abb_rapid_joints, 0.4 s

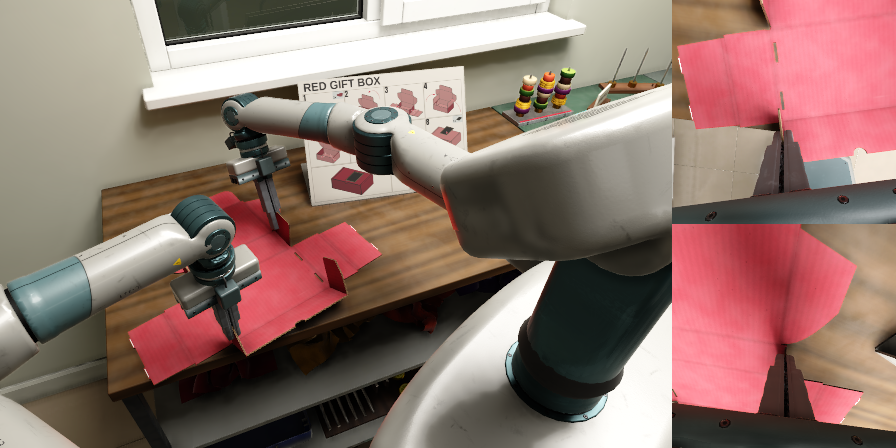R joints 85 15 -94 34 104 -104 26, 715 -220 33, -41 8 -91, -12 -99 -3, 2. L joints 88 23 -92 114 -96 87 -94, 518 33 63, 5 -3 -100, -10 -99 3, 2. Torso joints 615. Base. Camera 35 236 751, 54 -51 -67, -69 -72 0
T_ROB_R: MoveAbsJ [85.1,14.8,-94.3,33.7,104.3,-104.3,26.1], vmax, fine, tool0;
T_ROB_R: g_MoveTo 1.7;
T_ROB_L: MoveAbsJ [88.0,23.2,-92.0,114.4,-95.8,86.5,-94.4], vmax, fine, tool0;
T_ROB_L: g_MoveTo 1.7;
Set_torso [614.6];
Set_base [0.0,0.0,0.0];

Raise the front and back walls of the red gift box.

T_ROB_R: MoveAbsJ [85.0,14.9,-94.2,33.8,104.4,-104.5,25.9], vmax, fine, tool0;
T_ROB_R: g_MoveTo 0.1;
T_ROB_L: MoveAbsJ [84.8,14.6,-90.0,79.7,-70.9,99.8,-118.0], vmax, fine, tool0;
T_ROB_L: g_MoveTo 0.0;
Set_base [0.1,0.1,0.0];
